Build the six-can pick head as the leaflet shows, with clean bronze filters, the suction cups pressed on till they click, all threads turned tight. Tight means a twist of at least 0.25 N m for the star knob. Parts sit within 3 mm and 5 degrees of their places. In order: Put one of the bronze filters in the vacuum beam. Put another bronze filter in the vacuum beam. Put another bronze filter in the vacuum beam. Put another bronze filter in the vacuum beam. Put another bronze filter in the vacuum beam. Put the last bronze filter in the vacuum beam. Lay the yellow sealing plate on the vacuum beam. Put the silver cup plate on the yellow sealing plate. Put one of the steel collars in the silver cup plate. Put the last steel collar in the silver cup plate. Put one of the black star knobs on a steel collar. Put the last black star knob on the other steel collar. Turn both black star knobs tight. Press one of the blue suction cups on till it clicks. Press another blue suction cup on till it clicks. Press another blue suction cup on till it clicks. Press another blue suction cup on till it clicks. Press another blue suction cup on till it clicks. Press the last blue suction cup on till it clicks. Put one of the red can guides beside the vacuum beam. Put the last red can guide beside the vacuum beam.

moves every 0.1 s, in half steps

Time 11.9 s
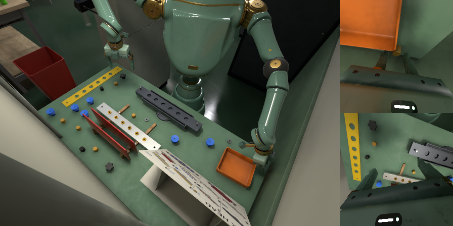C554 R440651434501600501599499483110e417551486 L614697315535590473562499578025e612614391

L500500500500500500475
hold
L500496502
L500480502
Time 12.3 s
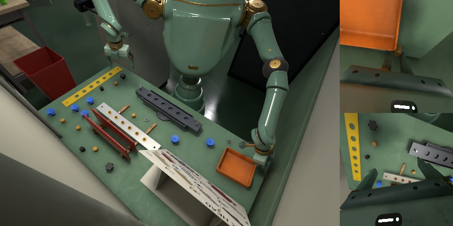C554 R440651434501600501599499483110e417551486 L614697315535590473562499578020e612614391

L500458500
L498430502500502502500
L493412508500504502500
L477408519502510502500
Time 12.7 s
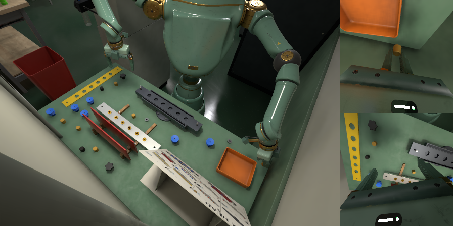C554 R440651433501600501599499483110e417551486 L613684315533590472564500577020e620602390

L458416533506518502500
L439430544508526502500
L425448555508530504500
L416466561506534504500
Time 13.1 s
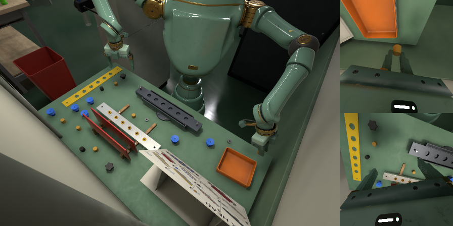C554 R440651434501600501599499483110e417551486 L602670323527592470576499565020e626589392

L410480564506538504500
L408490564506540504500
L404496566504540504500
L406498564502540504500
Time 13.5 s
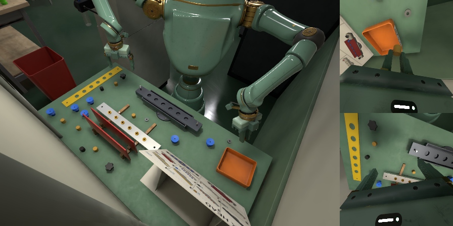C554 R440651434501600501599499483110e417551486 L585667335518593468589499545020e627584393

L404500566502540504500
L406500564502540502500
L406500564500540502500
L408500564498540502500
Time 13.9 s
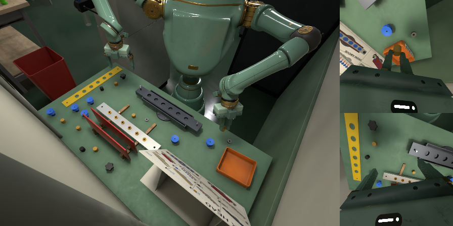C554 R440651434501600501599499483110e417551486 L563667350505593464599500514020e621582391

L406500566496540502500
L408502566496540502500
L410506564494538500500
L410512564494538500500
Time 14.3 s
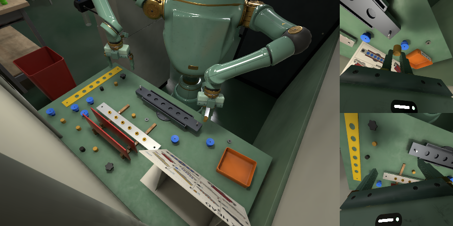C554 R440651434501600501599499483110e417551486 L543667363493592461599501485020e610582389

L412520561492538500500
L423532553492532500500
L442540540494524500500
L465544524498516502500
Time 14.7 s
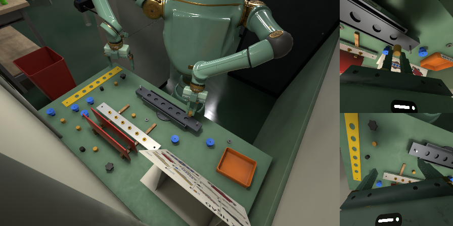C554 R440651434501600501599499483110e417551486 L527674374485590459593499463020e597586388

L485538511498508502500
L496522504
hold
hold
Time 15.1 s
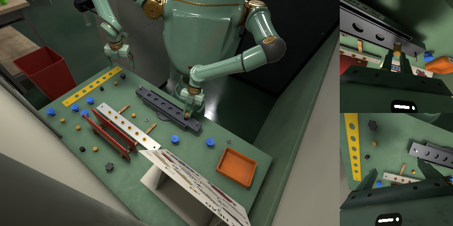C554 R440651434501600501599499483110e417551486 L525679376482590459591500460020e594590388

L502498500
hold
hold
L500502500
L500506498
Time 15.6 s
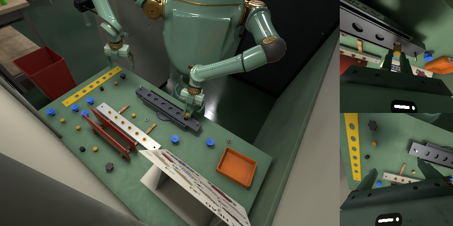C554 R440651434501600501599499483110e417551486 L525679376483590459592500460020e594590388

L498508496
L498508494
L500510496
L500510498
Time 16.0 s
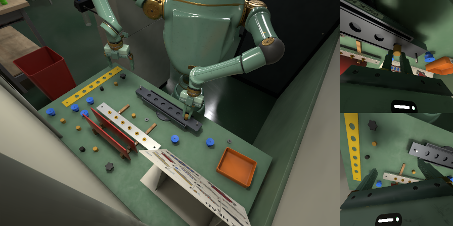C554 R440651434501600501599499483110e417551486 L525681374483590459592500460020e594591388

L500510498
L500510498
L500510500
L500510502
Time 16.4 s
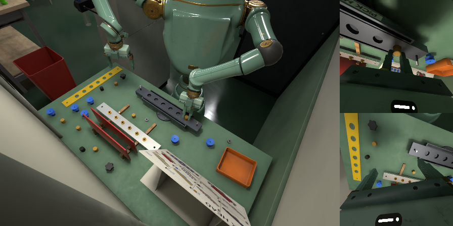C554 R440651434501600501599499483110e417551486 L525684374483590459592500460020e593593388

L500510502
L500510500
L500508500
hold
